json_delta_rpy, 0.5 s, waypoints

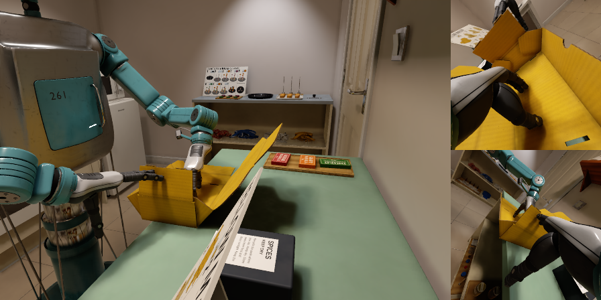R 430 -206 861, 15 30 -94, 42 84 33, 96, tips 15 -12 123, 27 149 89, 4 153 102. L 499 18 807, 1 -1 -100, -16 99 -1, 70, tips 14 -3 124, 21 -88 126, 4 -88 125. Base. Camera 788 -605 1162, -28 90 -32, 96 29 -3

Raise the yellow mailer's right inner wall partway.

{"right": {"position": {"x": 1.2, "y": -16.0, "z": 34.7}, "rotation": {"roll": -2.9, "pitch": 1.4, "yaw": 0.2}, "grip": 0.90, "thumb": {"thumb_x": 0.0, "thumb_y": 11.9, "thumb_z": 1.1}, "index": {"index_x": -6.3, "index_y": -53.4, "index_z": 35.7}, "middle": {"middle_x": 0.1, "middle_y": -56.9, "middle_z": 22.9}}, "left": {"position": {"x": -2.5, "y": 1.9, "z": -12.2}, "rotation": {"roll": 0.8, "pitch": 0.5, "yaw": 0.0}, "grip": 0.70, "thumb": {"thumb_x": 1.0, "thumb_y": -2.9, "thumb_z": 0.4}, "index": {"index_x": 0.2, "index_y": 0.9, "index_z": -0.7}, "middle": {"middle_x": 0.1, "middle_y": -1.0, "middle_z": 0.5}}}
